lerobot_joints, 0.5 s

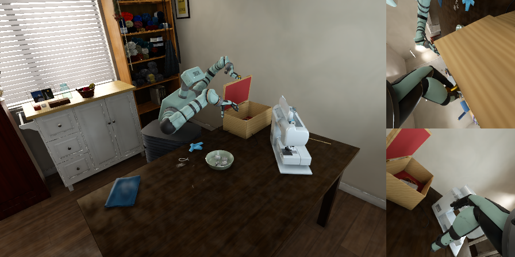R joints 101 91 -44 115 124 -70 33, 546 -183 292, 19 18 -97, 70 67 26, 81, tips 12 -10 103, 18 88 105, 3 90 105. L joints 11 114 54 112 139 -61 -49, 513 241 395, 86 1 -50, 3 100 6, 0, tips 13 -31 103, 14 -43 104, 5 -38 53. Torso joints 79. Base. Camera 860 -1364 845, -39 79 -47, 91 40 -8
{"right_j1.pos": 101.0, "right_j2.pos": 91.1, "right_j3.pos": -43.9, "right_j4.pos": 115.3, "right_j5.pos": 123.6, "right_j6.pos": -70.4, "right_j7.pos": 32.7, "right_grip.pos": 100, "right_thumb_x.pos": 12.5, "right_thumb_y.pos": -10.4, "right_thumb_z.pos": 103.2, "right_index_x.pos": 17.9, "right_index_y.pos": 87.7, "right_index_z.pos": 104.7, "right_middle_x.pos": 3.3, "right_middle_y.pos": 89.8, "right_middle_z.pos": 105.4, "left_j1.pos": 10.6, "left_j2.pos": 113.6, "left_j3.pos": 54.4, "left_j4.pos": 112.3, "left_j5.pos": 138.5, "left_j6.pos": -60.5, "left_j7.pos": -49.5, "left_grip.pos": 0, "left_thumb_x.pos": 13.1, "left_thumb_y.pos": -31.3, "left_thumb_z.pos": 103.5, "left_index_x.pos": 14.2, "left_index_y.pos": -43.2, "left_index_z.pos": 103.7, "left_middle_x.pos": 5.0, "left_middle_y.pos": -37.9, "left_middle_z.pos": 52.8, "t1.pos": 78.8, "forward.pos": 0.0, "left.pos": 0.0, "turn_left.pos": 0.0}

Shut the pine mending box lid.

{"right_j1.pos": 100.9, "right_j2.pos": 91.2, "right_j3.pos": -43.9, "right_j4.pos": 115.4, "right_j5.pos": 123.6, "right_j6.pos": -70.3, "right_j7.pos": 32.7, "right_grip.pos": 100, "right_thumb_x.pos": 12.6, "right_thumb_y.pos": -10.7, "right_thumb_z.pos": 103.5, "right_index_x.pos": 18.0, "right_index_y.pos": 89.6, "right_index_z.pos": 104.6, "right_middle_x.pos": 3.3, "right_middle_y.pos": 90.0, "right_middle_z.pos": 105.3, "left_j1.pos": 13.3, "left_j2.pos": 107.0, "left_j3.pos": 56.9, "left_j4.pos": 116.6, "left_j5.pos": 136.5, "left_j6.pos": -63.9, "left_j7.pos": -45.0, "left_grip.pos": 0, "left_thumb_x.pos": 13.0, "left_thumb_y.pos": -41.7, "left_thumb_z.pos": 100.0, "left_index_x.pos": 15.2, "left_index_y.pos": -38.2, "left_index_z.pos": 101.6, "left_middle_x.pos": 5.0, "left_middle_y.pos": -37.4, "left_middle_z.pos": 53.0, "t1.pos": 79.1, "forward.pos": 0.1, "left.pos": 0.2, "turn_left.pos": 0.0}
